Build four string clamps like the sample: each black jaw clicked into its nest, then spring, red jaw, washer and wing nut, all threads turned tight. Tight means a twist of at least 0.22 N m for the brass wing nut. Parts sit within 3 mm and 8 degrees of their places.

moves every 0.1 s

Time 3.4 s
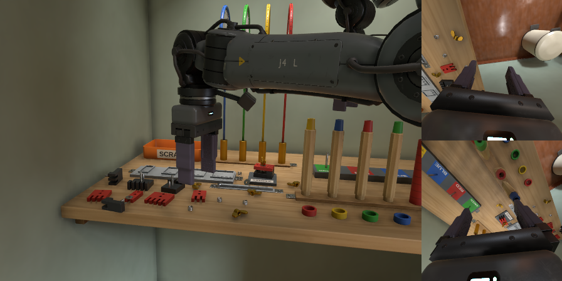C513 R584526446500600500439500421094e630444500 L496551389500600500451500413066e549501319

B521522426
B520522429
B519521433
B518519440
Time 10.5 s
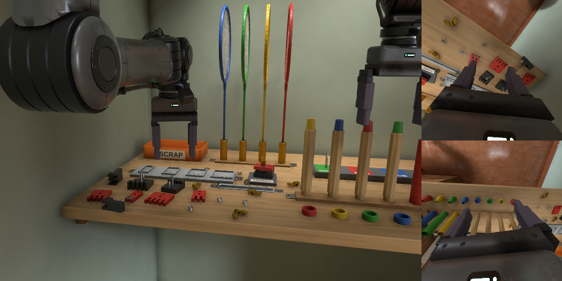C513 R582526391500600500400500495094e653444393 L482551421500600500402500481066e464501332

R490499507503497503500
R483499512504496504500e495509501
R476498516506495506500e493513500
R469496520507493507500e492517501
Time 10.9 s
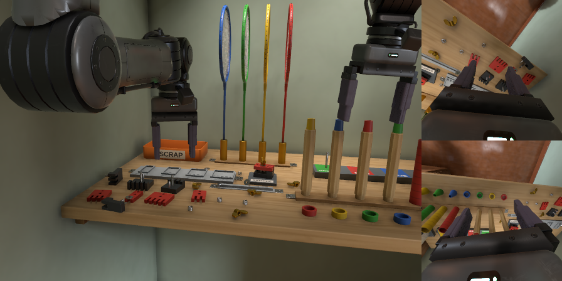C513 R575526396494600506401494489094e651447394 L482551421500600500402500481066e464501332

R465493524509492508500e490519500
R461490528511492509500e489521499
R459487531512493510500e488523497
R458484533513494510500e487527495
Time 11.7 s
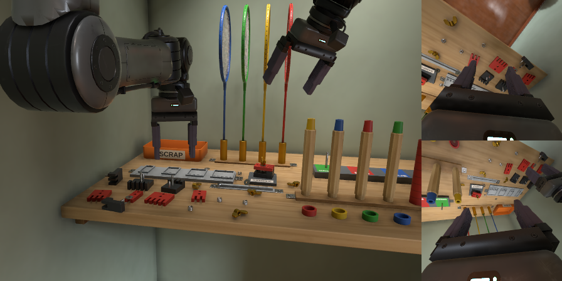C513 R542512425465585539408478467094e638470389 L481551421500600500402500481066e464501332

R492477542513505505500e483531478
R504481541512508502500e483529475
R515486539510510500500e483528472
R525493535508511498500e484526469
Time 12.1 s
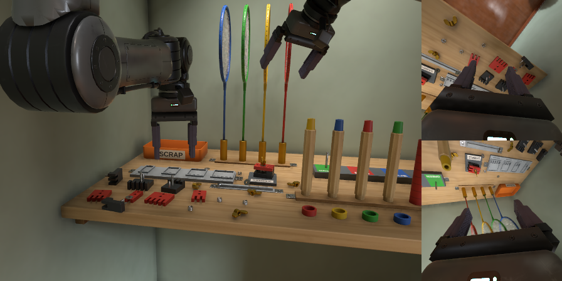C513 R544503445468575558405480475094e630482379 L481551421500600500402500481066e464501332

R534500529505512497500e485523468
R541505522502513495500e485520468
R546510516500513494500e485516469
R547514510498512494500e488514471
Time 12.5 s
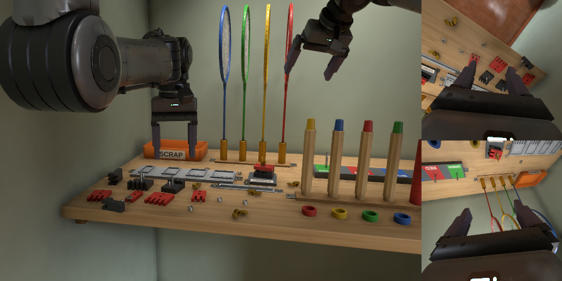C513 R560506454483576563401486491094e623491366 L481551421500600500402500481066e464501332

R546517503497511493500e489511474
R542517498496510493500e491508476
R536515495496509495500e492506480
R530513495496507496500e495504484
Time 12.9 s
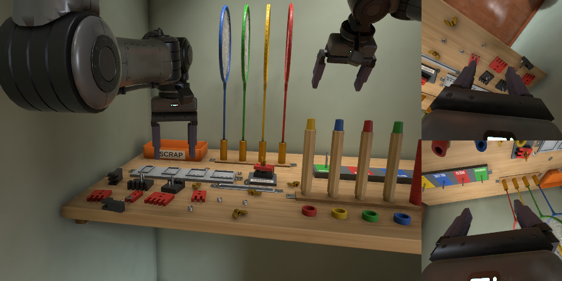C513 R581514453501580559400495508094e618495355 L481551421500600500402500481066e464501332

R522510495497505496500e496503488
R513506496498503498500e498501493
R505503498e499501498
hold
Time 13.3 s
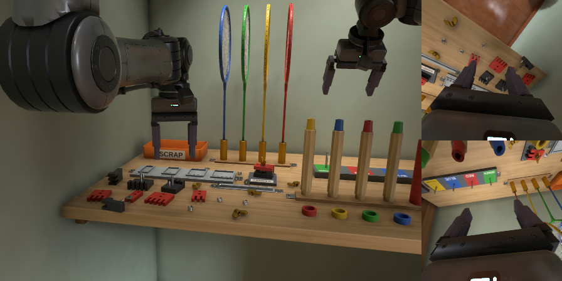C513 R586517452505582557401498511094e617496351 L482551421500600500402500481066e464501332

hold
hold
R500500500
B505497493
B516491478
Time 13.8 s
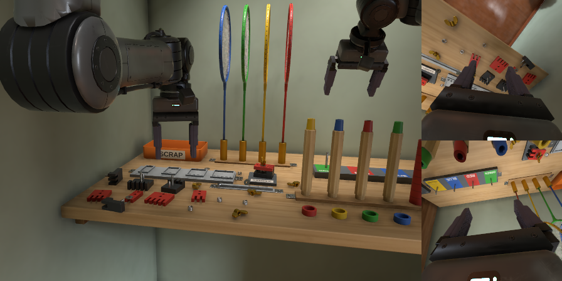C513 R588517452506582557401498513094e618496352 L483551422500600500402500483066e464501333

B528484460
B537478447
B540476443
B536478448
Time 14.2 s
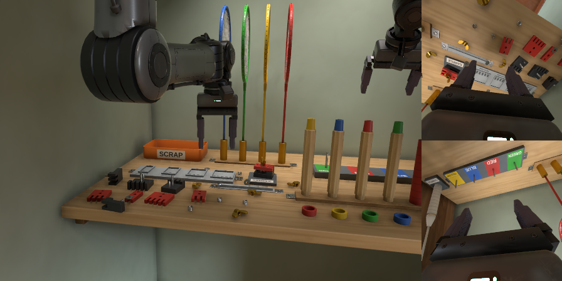C513 R616516458515582556404498528094e628496353 L509551446500600501400500499066e474501357

B527483460
B515491478
hold
hold
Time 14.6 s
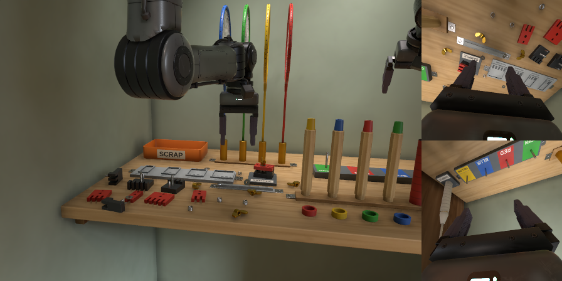C513 R627516458518582555406498534094e634496353 L518551452500600500400500504066e480501370

hold
hold
hold
hold
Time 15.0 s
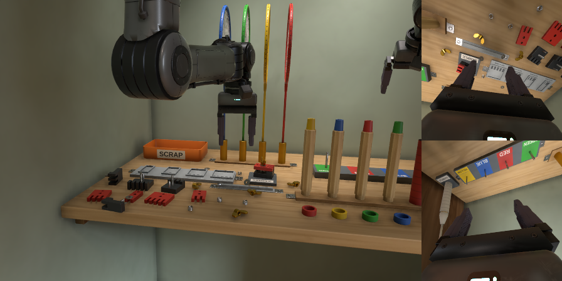C513 R626516458518582555406498534094e633496353 L518551452500600500400500504066e480501369

hold
L495502499500501500493
L488504499500503500500
L478508497500505500500
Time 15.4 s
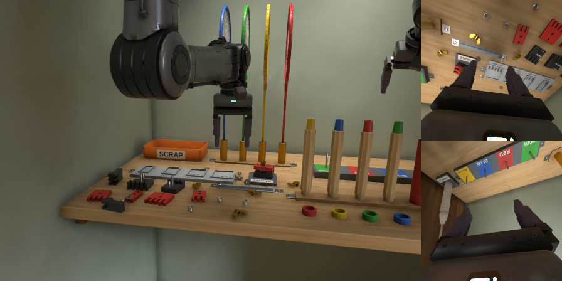C513 R626516458518582555406498534094e634496353 L514552452500600500400500507066e480501368

L469512496500507500500
L461514495500509500500
L456516494500510500500
L454516494500510501500
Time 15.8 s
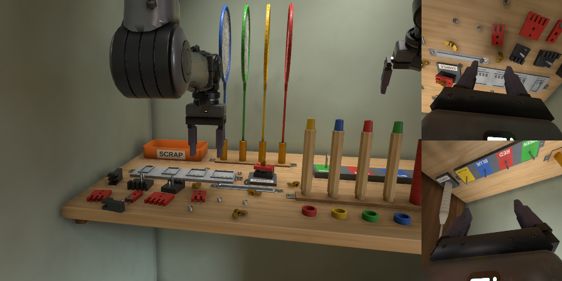C513 R626516458518582555406498534094e633496353 L496559449501600500402501521059e481500361

L455516494500510501500
L460515495500510500500
L466513496500508500500
L476508498500505501500
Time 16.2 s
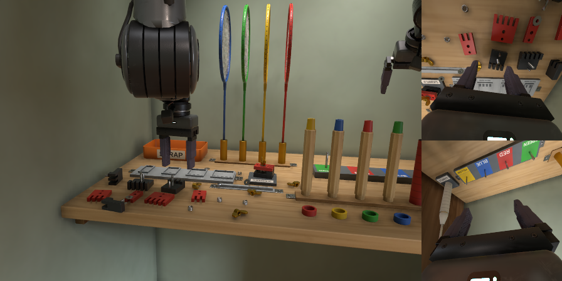C513 R626516458518582555406498534094e633496353 L479565447500600500406501534059e485500358

L484505499500503501500
L492503499500502500500
hold
hold
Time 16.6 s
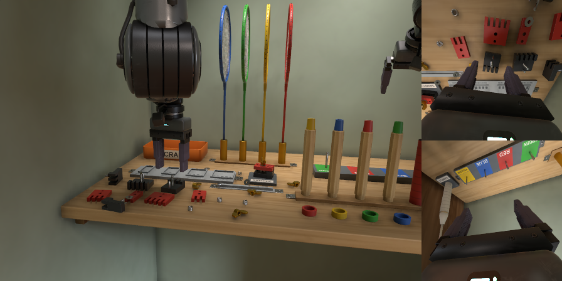C513 R626516458518582555406498534094e634496353 L476566447500600500407500537059e485500358

hold
L500504500
L500510500
L499517500500499501500
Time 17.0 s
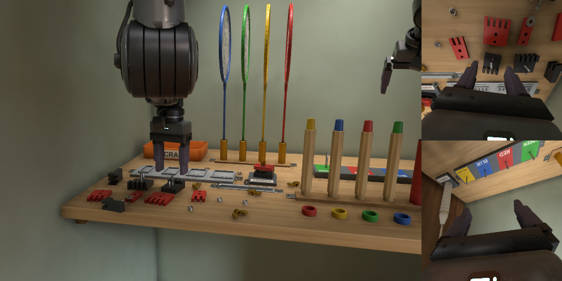C513 R626516458518582555406498534094e634496353 L476569447500600500407500536059e484500358

L499521501
L499520500
L500517500
L500512500
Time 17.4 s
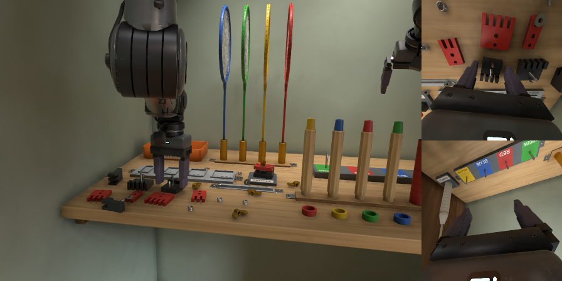C513 R626516458518582555406498534094e633496353 L476578447499600500407499536059e481500360

L500507500
L500503500
L500501500500500500460
L500500500500500500460
L500500500500500500460
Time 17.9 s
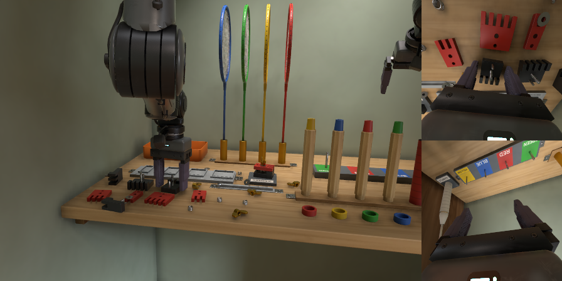C513 R626516458518582555406498534094e634496353 L476579447499600500407499536059e480500360

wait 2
L500500500500500500460
L500500500500500500490
L500500500500500500490
L500499500500500500490
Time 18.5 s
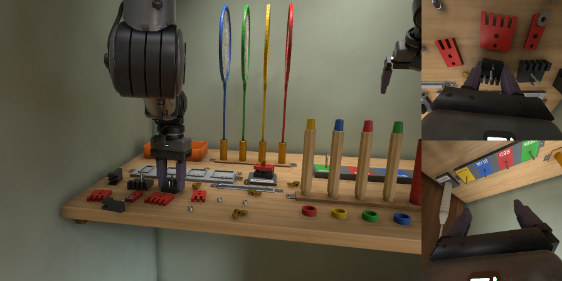C513 R626516458518582555406498534094e634496353 L476579447499600500407499536043e480500360

L500494500
L501489501500503500500
L502486503500511500500
L504485507500520500500
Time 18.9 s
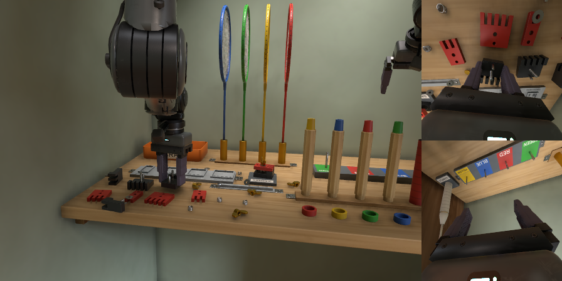C513 R626516458518582555406498534094e634496353 L477575447499600500410499543043e481500360

L506488511500530500500
L507494514500539499500
L508498516499544499500
L508499516500546500500
